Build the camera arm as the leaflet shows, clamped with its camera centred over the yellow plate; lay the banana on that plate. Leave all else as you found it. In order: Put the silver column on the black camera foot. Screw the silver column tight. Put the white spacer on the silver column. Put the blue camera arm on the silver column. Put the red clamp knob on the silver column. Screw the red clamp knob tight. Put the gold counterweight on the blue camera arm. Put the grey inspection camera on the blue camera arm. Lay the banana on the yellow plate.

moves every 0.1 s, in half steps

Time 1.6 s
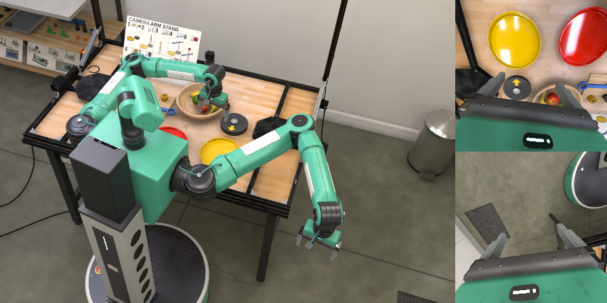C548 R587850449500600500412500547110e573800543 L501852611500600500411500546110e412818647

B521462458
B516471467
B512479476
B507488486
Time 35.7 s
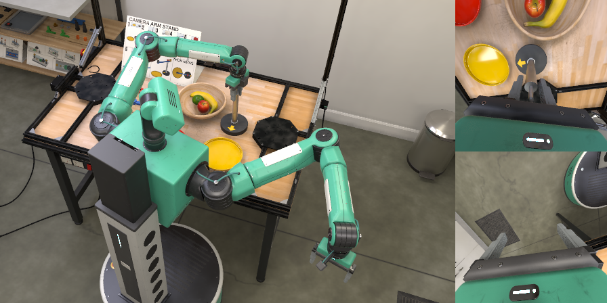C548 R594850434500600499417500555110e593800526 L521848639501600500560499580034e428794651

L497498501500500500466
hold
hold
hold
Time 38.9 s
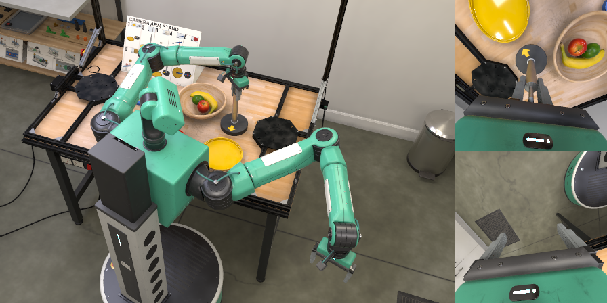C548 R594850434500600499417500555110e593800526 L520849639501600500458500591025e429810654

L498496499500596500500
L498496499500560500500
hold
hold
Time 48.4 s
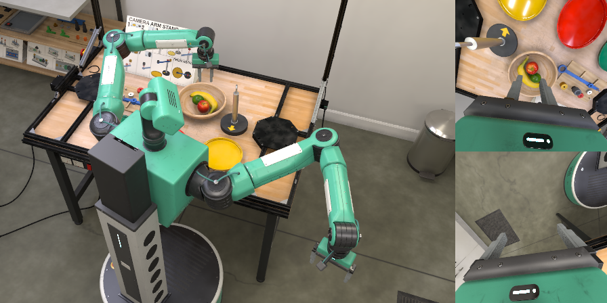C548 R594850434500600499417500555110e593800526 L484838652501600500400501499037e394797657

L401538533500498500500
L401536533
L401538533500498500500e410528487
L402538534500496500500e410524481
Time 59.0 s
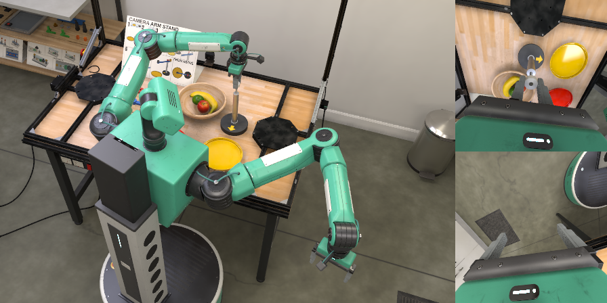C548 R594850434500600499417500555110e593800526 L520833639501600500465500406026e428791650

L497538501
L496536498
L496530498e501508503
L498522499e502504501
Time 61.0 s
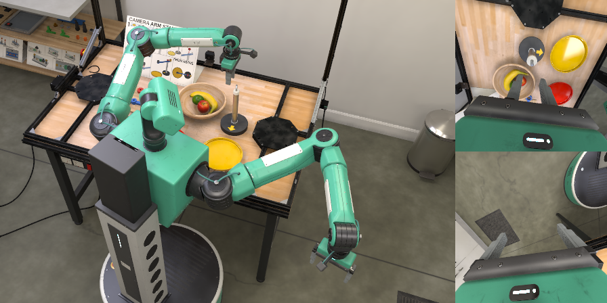C548 R594850434500600500417500555110e593800526 L511827641501600500465501406037e421788651

L400536529500498500500
L399540526e406522520
L403538523e407522514
L402538525e406528509
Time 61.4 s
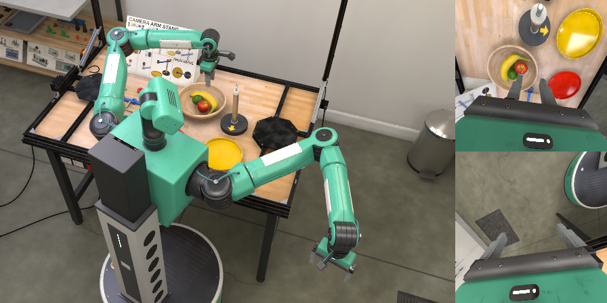C548 R594850434500600499417500555110e593800526 L489836648501600501466501406037e399793656

L402538525e406532505
L402538525e407532499
L401538527499498502500e405532493
L401540527e407534488
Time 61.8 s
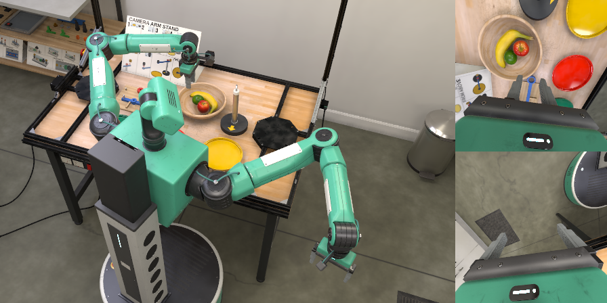C548 R594850434500600499417500555110e593800526 L468845654501600501467501406037e377800656

L402538525e408532482
L402538525e410532476
L403538523e414532471
L402540525e410534465
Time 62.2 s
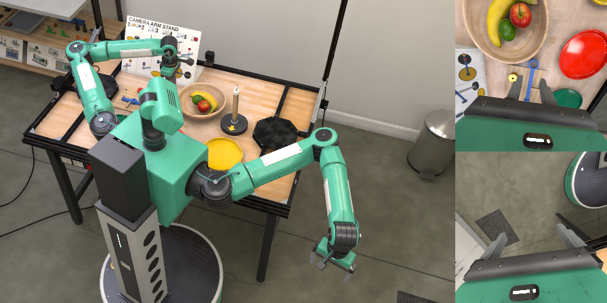C548 R594850435500600499417500555110e593800526 L446854659501600501467501406037e356807650

L402538525e419530460
L404536526500498500500
L402538525
L404538526
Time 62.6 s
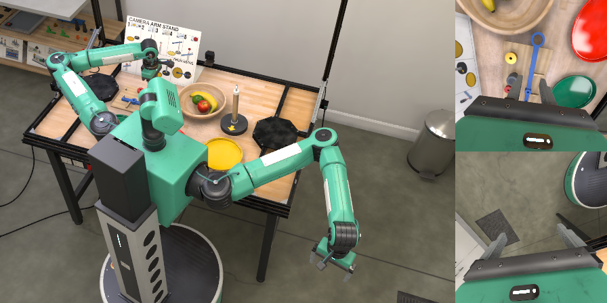C548 R594850435500600499417500555110e593800526 L425863666501600500467501405037e337815640

L405538524
L405540524
L417542520
L432544516
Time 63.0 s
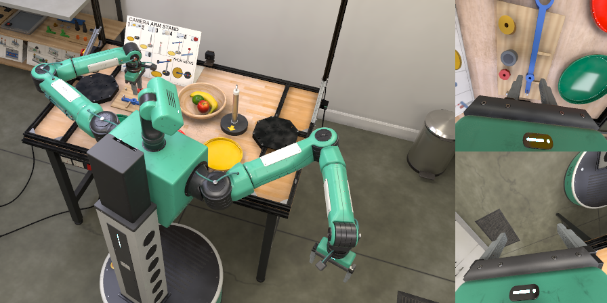C548 R594850435500600499417500555110e593800526 L405873671501600500467501405037e324820628

L458548510
L481548505
L493534501
L496520498500498500500
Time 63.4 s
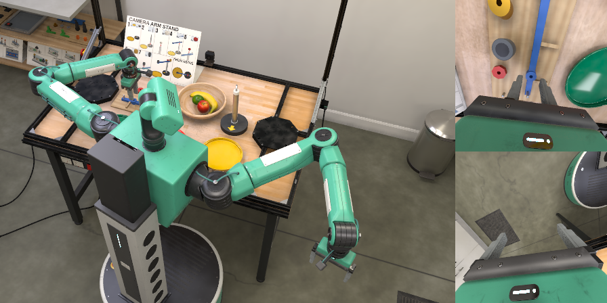C548 R594850435500600499417500555110e593800527 L401882672501600500468501405037e321822625

L499508497
hold
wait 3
L501498498
L503498499
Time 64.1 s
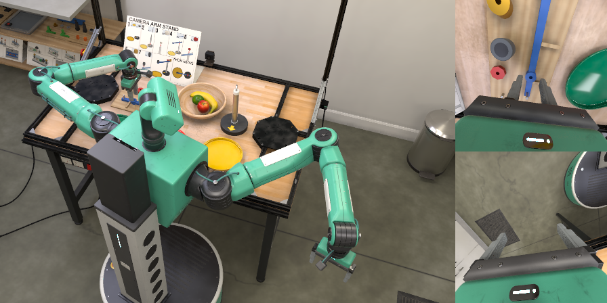C548 R594850435500600499417500555110e593800527 L401882672501600500468501405037e321822625

hold
hold
hold
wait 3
L499516497
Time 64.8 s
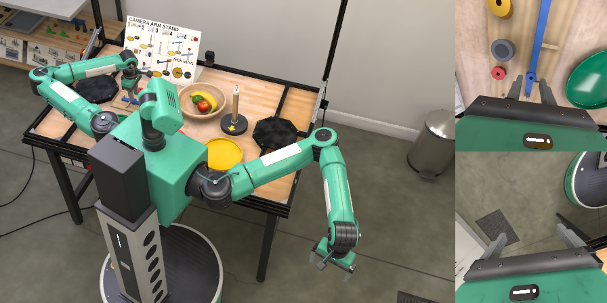C548 R594850435500600499417500555110e593800527 L402883672501600500468501405037e321822625

L499532497
L499534497
L499530497
L498522499
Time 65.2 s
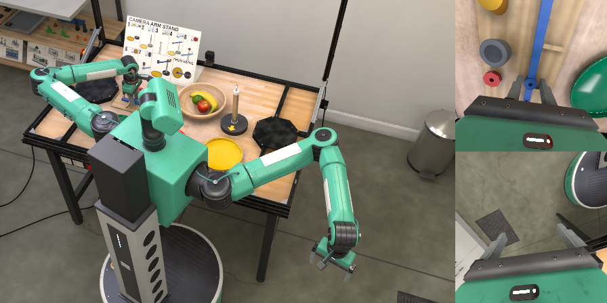C548 R594850435500600499417500555110e593800527 L402890672501600500468500405037e321823625

L498512499
L501506498
hold
hold
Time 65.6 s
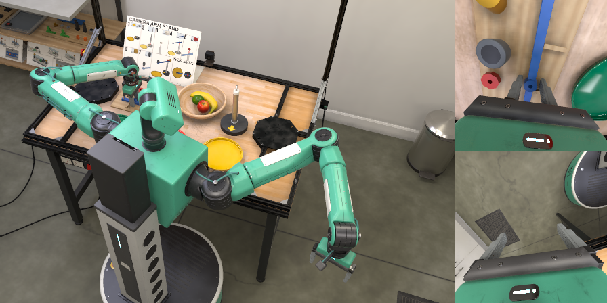C548 R594850435500600499417500555110e593800527 L402892672501600500468501405037e321823626

L499498497500502500463
hold
L498500499500500500500
hold
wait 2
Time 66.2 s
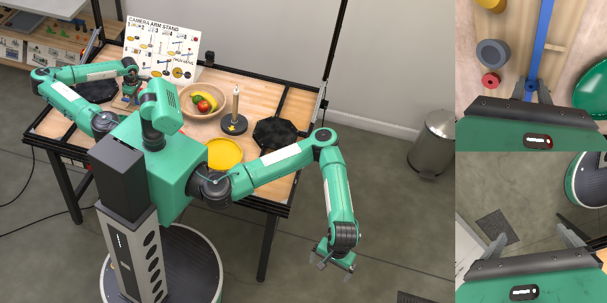C548 R594850435500600499417500555110e593800527 L402892672501600500468501405026e321823626

L500472500
L503442497
L519424491500508500500e509486508
L541418487500516500500e523482523
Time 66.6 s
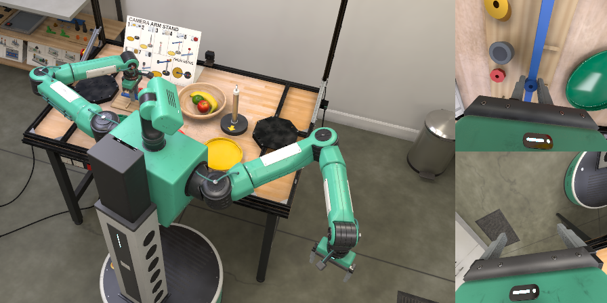C548 R594850435500600499417500555110e593800527 L402884672501600501467501406026e322822626

L564428482500524500500e540478539
L582440477500532500500
L590444474500534500500
L588446473500534500500
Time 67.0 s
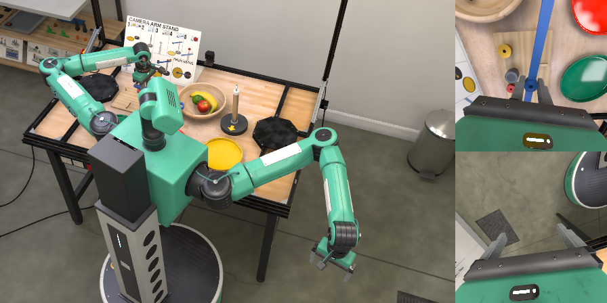C548 R594850435500600499417500555110e593800527 L420867667500600501446501416026e332817636

L588446473500534500500
L588448473498534499500
L590448474499534497500e575466544
L588446473501534498500e581462540
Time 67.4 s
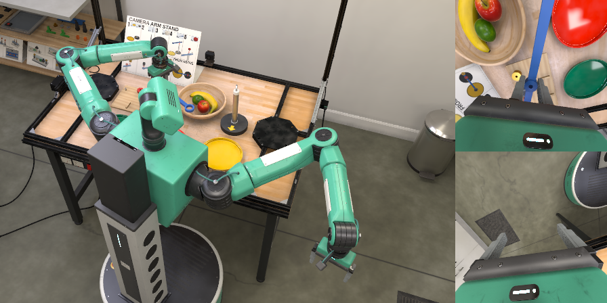C548 R594850435500600499417500555110e593800526 L440856661501600500425501433026e348810647

L588446473500534500500e584464537
L588448473498534499500e589466532
L587448475501534498500
L587448475501534498500
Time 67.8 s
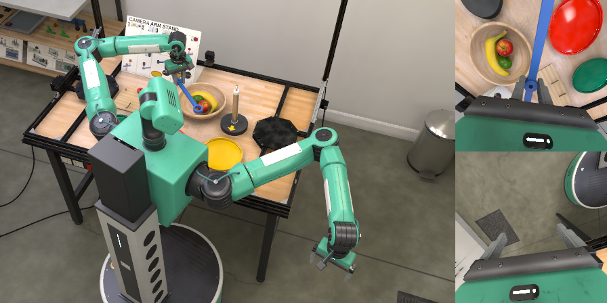C548 R594850435500600499417500555110e593800526 L460844655501600500411501455026e368802654

L588446473500534500500
L587448475500534500500
L586448474499532497500e590468504
L588446473499534497500e592466499
